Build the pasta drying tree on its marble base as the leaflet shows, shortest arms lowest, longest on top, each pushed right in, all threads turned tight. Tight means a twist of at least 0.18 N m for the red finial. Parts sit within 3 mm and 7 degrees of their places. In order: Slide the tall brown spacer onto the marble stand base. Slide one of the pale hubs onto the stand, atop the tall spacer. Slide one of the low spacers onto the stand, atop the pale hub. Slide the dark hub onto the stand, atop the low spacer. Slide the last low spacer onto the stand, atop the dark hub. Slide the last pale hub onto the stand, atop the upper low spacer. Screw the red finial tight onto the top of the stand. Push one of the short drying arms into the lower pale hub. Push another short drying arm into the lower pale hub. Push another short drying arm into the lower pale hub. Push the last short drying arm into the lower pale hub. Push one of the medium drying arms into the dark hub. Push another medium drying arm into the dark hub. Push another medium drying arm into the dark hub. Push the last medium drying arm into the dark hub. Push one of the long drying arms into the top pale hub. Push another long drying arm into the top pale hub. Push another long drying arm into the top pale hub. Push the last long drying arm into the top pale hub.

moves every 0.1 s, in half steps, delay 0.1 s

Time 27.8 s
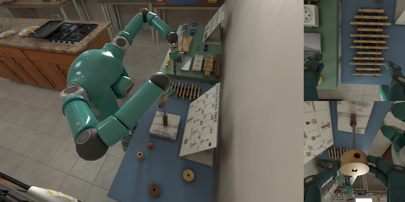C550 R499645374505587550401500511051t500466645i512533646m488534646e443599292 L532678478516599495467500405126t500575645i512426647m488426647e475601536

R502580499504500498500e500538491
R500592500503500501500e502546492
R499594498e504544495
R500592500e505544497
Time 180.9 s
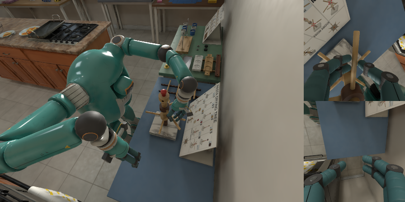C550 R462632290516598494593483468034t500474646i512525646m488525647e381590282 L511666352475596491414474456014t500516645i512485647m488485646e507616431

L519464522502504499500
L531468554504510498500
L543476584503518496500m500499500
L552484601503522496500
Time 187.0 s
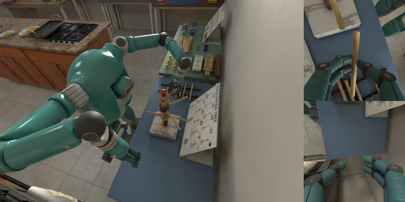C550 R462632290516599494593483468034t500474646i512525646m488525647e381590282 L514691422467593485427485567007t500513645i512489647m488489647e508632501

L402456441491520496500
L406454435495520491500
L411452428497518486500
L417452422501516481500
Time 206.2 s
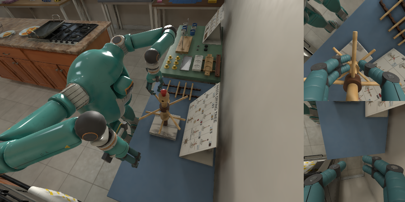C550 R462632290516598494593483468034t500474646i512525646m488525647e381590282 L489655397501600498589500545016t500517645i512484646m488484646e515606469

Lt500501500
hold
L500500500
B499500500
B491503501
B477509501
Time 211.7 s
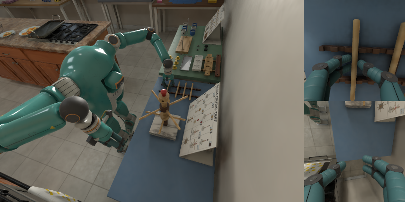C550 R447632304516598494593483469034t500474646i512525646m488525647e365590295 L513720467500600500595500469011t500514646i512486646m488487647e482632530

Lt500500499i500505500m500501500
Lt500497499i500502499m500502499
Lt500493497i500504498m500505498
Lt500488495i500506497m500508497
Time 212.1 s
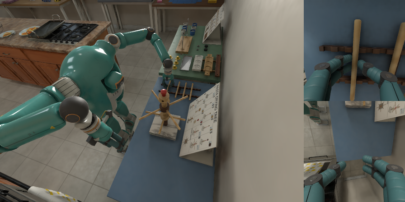C550 R447632304516598494593483469034t500474646i512525646m488525647e365590295 L513720467500600500595500469009t500514646i512488647m488488647e482632530

Li500507497m500508497
Li500508497m500509497
hold
hold
L500480500
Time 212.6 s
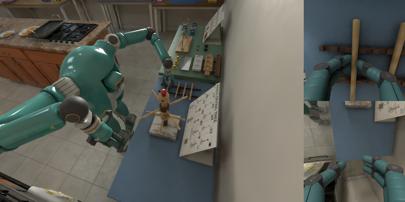C550 R447632304516598494593483469034t500474646i512525646m488525647e365590295 L513720467500600500595500469007t500512645i512488646m488488647e482632530

L499456494
L499434473
L496420450499500503500
L494412433e528468463
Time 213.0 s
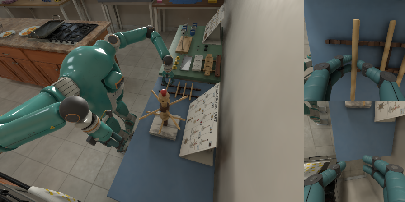C550 R447632304516598494593483469034t500474646i512525646m488525647e365590295 L513709463500600500595500469007t500512645i512488646m488488647e482629530

L494410424
L496408423499500498500
L497406427498502496500
L499404430499502494500
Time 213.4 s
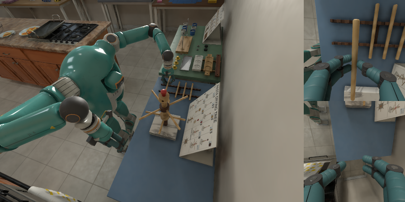C550 R447632304516599494594483469034t500474646i512525646m488525647e365590295 L512687446501600499595499469007t500512645i512488646m488488647e490621519

L499402430498502492500
L500402432497500490500
L501402434496500488500
L499402430494500485500
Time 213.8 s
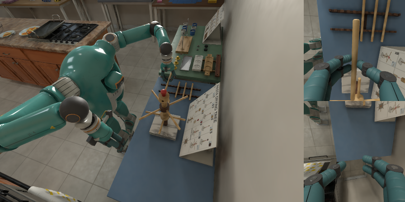C550 R447632304516599494594483469034t500474646i512525646m488525647e365590295 L512668432507600497595492469007t500512645i512488646m488488647e494615510

L499404430495500482500
L499412430495500482500
L499424435493500483500
L500456448495500487500e502470456
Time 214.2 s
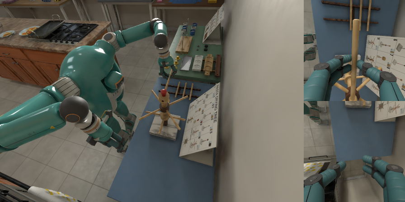C550 R447632304516598494594483469034t500474646i512525646m488525647e365590295 L511648417520598494593479469007t500512645i512488646m488488647e497605497

L500488462496500493500
L501502481
L502502495
hold
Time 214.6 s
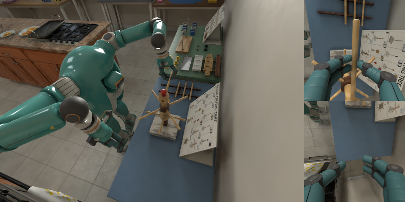C550 R447632304516599494594483469034t500474646i512525646m488525647e365590295 L512644410524597492592474470007t500512645i512488646m488488647e497602490

hold
L493500495500498500500
L487500489500496500500
L488500486
L493500488498498501500
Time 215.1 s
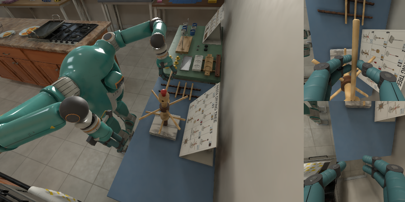C550 R447632304516598494593483469034t500474646i512525646m488525647e365590295 L510644409524597492592474471007t500512645i512488646m488488647e497602489

L498500492
L499500498500500500500
hold
Lt500491497m500509496
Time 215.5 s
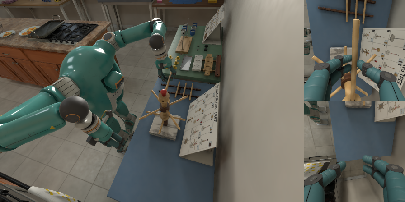C550 R447632304516598494593483469034t500474646i512525646m488525647e365590295 L509644408524597492592474472007t500512645i512488646m488488647e497602487

hold
L501502497
L499502494
L499500494
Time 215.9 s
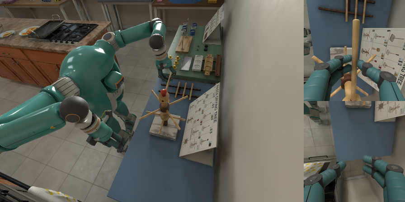C550 R447632304516598494593483469034t500474646i512525646m488525647e365590295 L510644407524597492592474472007t500513645i512488646m488489646e497602487

L499498494
L499500494
hold
L499500494
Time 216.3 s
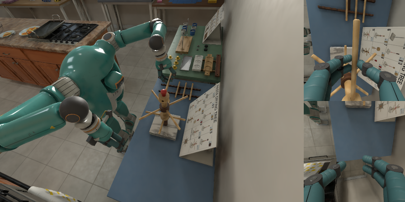C550 R447632304516598494593483469034t500474646i512525646m488525647e365590295 L509644406524597492592474472007t500513646i512488646m488489646e497602485

L498500492
L499502489498502501500
L499502489
L499502489498502501500
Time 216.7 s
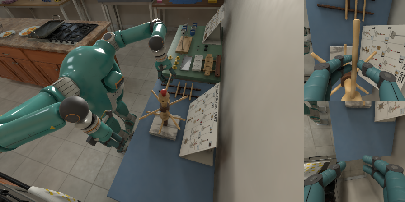C550 R447632304516598494593483469034t500474646i512525646m488525647e365590295 L509645404524597491592474471007t500513646i512488646m488489646e497602484

L499500489497502499500
L497500490
L497500490
hold
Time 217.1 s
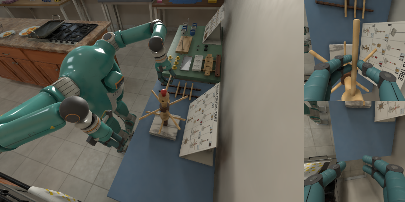C550 R447632304516598494593483469034t500474646i512525646m488525647e365590295 L508645402524597490592474470007t500513646i512488646m488489646e497602483

L500500500
hold
hold
hold
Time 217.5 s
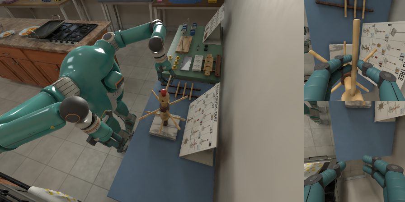C550 R447632304516598494593483469034t500474646i512525646m488525647e365590295 L509645402524596490592474470007t500513646i512488646m488489646e497602483

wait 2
L500498500t500494498i500504498m500505498
L500496500t500499500i500501500m500501500
Lt500501500i500499500m500499500
L500496500t500503500i500497500m500497500
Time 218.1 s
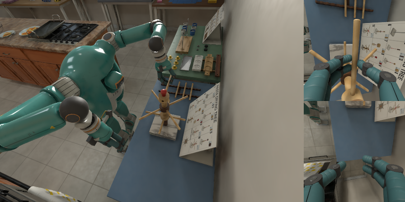C550 R447632304516598494593483469034t500474646i512525646m488525647e365590295 L508644402524596490592474470009t500514646i512488647m488488647e497602483

L498490501t500504500i500496500m500496500
L495480503
L495472512
L498470526
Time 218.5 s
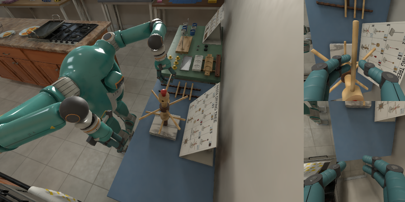C550 R447632304516598494593483469034t500474646i512525646m488525647e365590295 L508641403524596489592474471016t500518646i512484647m488484647e497601483

L506478558502498499500
L514490590
L517508609504498500500
L517528609
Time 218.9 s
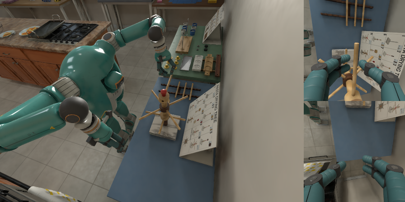C550 R447632304516598495593483469034t500474646i512525646m488525647e365590295 L510638417525596490592473471017t500518646i512484647m488484647e496599494

L513560588503502505500
L511588564504506507500
L515602551503504505500
L521606548502502504500
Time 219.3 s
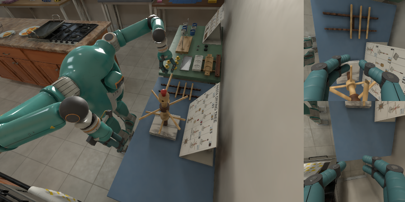C550 R447632304516598495593483469034t500474646i512525646m488525647e365590295 L513652435521597492592477469017t500518646i512484647m488484647e492605512

L527602551
L529600555e477532546
L533598557499498498500
L534596559500498496500
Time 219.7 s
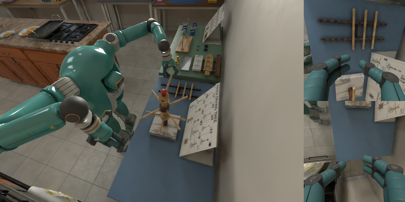C550 R447632304517598494593483469034t500474646i512525646m488525647e365590295 L519675446520598492592478468017t500518646i512484647m488484647e488615523

L534594559500498496500
L535592558
L534590556498498496500
L531582549500498496500
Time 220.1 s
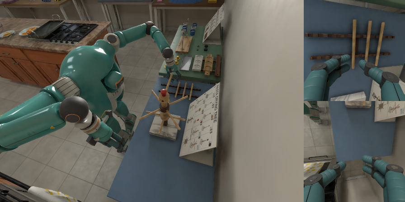C550 R447632304516598494593483469034t500474646i512525646m488525647e365590295 L526696459522597492592476469017t500518646i512483647m488484647e483622530

L524564533
L515544515499498498500
L507522505
hold
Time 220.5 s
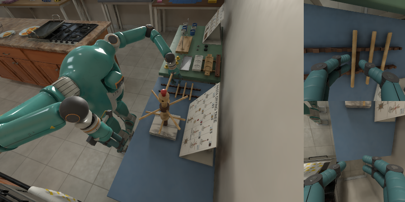C550 R447632304516598494593483469034t500474646i512525646m488525647e365590295 L531708465524597492592475471017t500518646i512483647m488484647e481628532

hold
hold
hold
L501518488
L502536478
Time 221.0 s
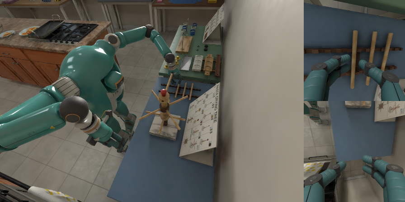C550 R447632304516598494593483469034t500474646i512525646m488525647e365590295 L531708465525597492592474471017t500518646i512483647m488484647e481628532

L505544479e515524476
L506542486
L507534492
L505522497
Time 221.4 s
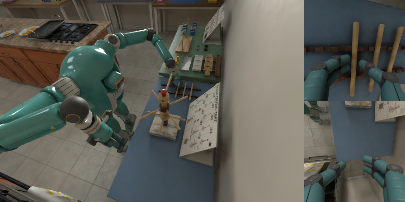C550 R447632304516599494594483469034t500474646i512525646m488525647e365590295 L532718461524597492592475471017t500518646i512483647m488484647e483633528

L502510499
L500504500
hold
L500500500
Lt500494500i500504500m500505500
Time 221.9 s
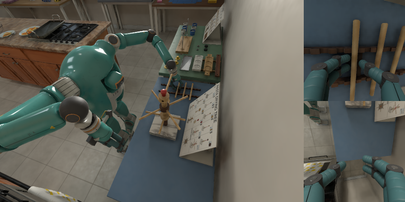C550 R447632304516598494593483469034t500474646i512525646m488525647e365590295 L533720461525597492592474471017t500518646i512483647m488484647e484635527

Li500505500m500506500
Lt500493500i500505500m500506500
Lt500498499i500505500
Lt500496498i500502499m500503499
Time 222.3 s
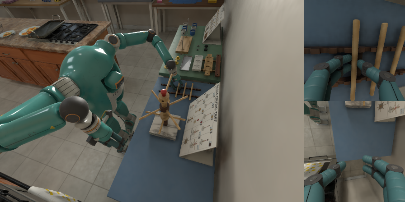C550 R447632304516598494593483469034t500474646i512525646m488525647e365590295 L533720461525597492592474471009t500513647i512487647m488487648e484635527

Lt500492496i500505498m500506497
Lt500487495i500507497m500509496
Lt500487495i500508497m500509496
Lm500509496
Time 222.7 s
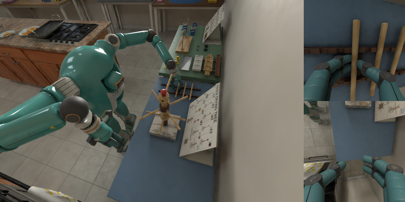C550 R447632304516598494594483469034t500474646i512525646m488525647e365590295 L533720461525597492592474471007t500512646i512488647m488488647e484635527

Li500508496
Lt500489495m500510496
hold
hold
